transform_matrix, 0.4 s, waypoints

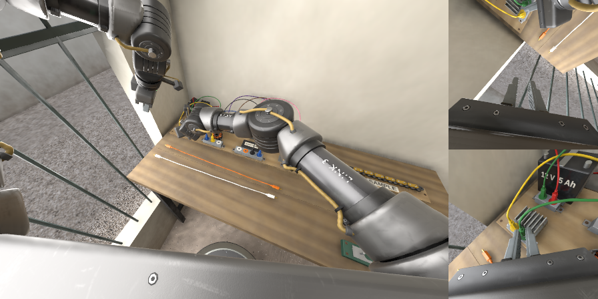R 653 241 59, 63 40 -66, 53 -85 0, 11. L 568 326 253, 21 48 -85, -96 -4 -26, 21. Base. Camera 126 6 578, 62 5 -78, 8 -100 0
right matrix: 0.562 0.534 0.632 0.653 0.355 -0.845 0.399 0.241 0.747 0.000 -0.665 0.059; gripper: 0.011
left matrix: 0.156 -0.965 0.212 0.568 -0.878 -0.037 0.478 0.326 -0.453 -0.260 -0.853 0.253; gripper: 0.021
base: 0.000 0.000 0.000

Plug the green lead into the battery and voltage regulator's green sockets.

right matrix: 0.563 0.534 0.631 0.652 0.357 -0.846 0.396 0.240 0.745 0.003 -0.667 0.055; gripper: 0.000
left matrix: 0.156 -0.965 0.211 0.568 -0.878 -0.037 0.478 0.327 -0.453 -0.260 -0.853 0.253
base: 0.000 0.000 0.001
